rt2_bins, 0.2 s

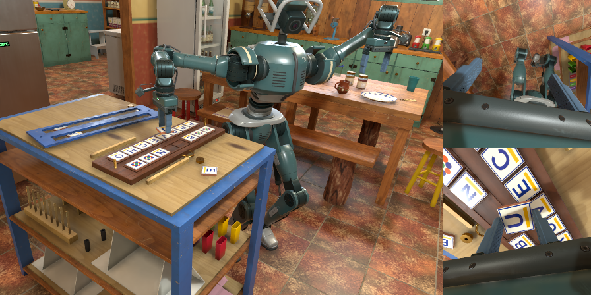R 187 -587 98, 1 0 -100, -100 -10 -1, 49. L 349 228 310, 0 0 -100, 0 -100 0, 110. Base. Camera 1244 -922 557, -79 43 -43, 45 89 7

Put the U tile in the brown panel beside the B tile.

0 140 152 125 127 128 179 162 128 128 128 128 128 128 0 128 128 128
